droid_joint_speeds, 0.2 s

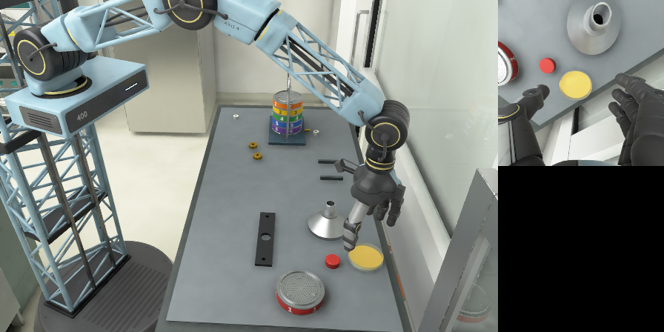R joints 0 64 4 60 -5 57 -67, 932 31 91, -1 0 -100, 31 95 -1, 114, tips 0 -69 176, 30 67 178, 0 68 178, -30 67 178. Torso joints 652. Base. Camera 1009 -757 787, -36 74 -57, 90 43 -1

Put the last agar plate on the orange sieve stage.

[0.05, 0.18, 0.00, -0.21, -0.03, 0.02, -0.10, 0.25, 0.000, 0.000, 0.000, 0.000, 0.000, 0.000, 0.000, 0.000, 0.000, 0.000, 0.000, 0.000, 0.001, 0.000, 0.000, 0.00]
